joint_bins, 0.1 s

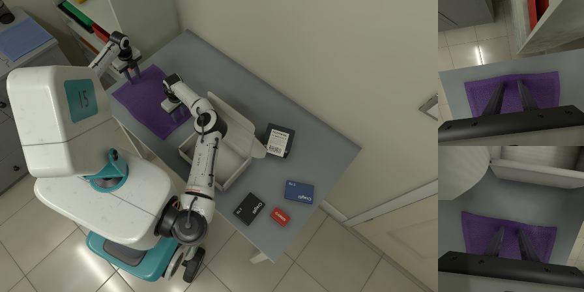R joints 93 -13 -118 53 -68 67 -12, 505 97 821, 1 5 -100, -96 30 0, 38. L joints 64 32 -43 47 49 -95 76, 602 407 822, 2 5 -100, 95 -30 0, 38. Torso joints 344. Base. Camera -27 -361 1932, 39 18 -90, 43 -90 0

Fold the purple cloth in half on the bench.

126 127 127 125 128 128 127 76 129 127 128 126 128 128 127 76 128 128 128 128
